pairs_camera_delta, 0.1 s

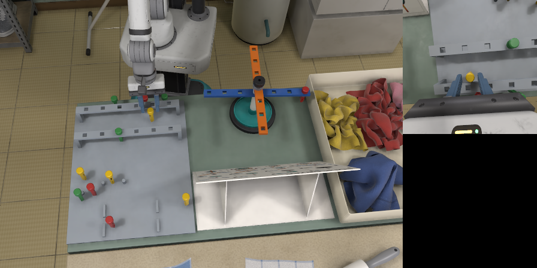R -168 -85 1343, 2 70 71, -99 8 -6, 37. Camera 1208, 1 -50 -87

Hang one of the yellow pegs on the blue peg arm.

position x=+0 y=+2 z=+3 rotation rx=-0.5 ry=+0.0 rz=+0.0
